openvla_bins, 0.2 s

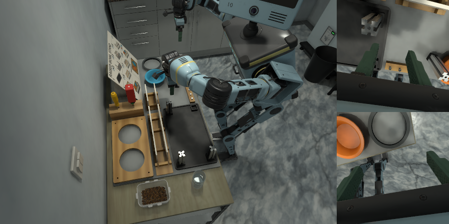R 66 -505 1359, 1 59 81, -11 -80 59, 110. L 15 -127 1165, 1 59 81, -15 -80 58, 48. Base. Camera 1858, -2 -59 -81

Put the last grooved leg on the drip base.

128 128 128 128 128 128 255 136 98 147 128 133 134 138 128 128 128
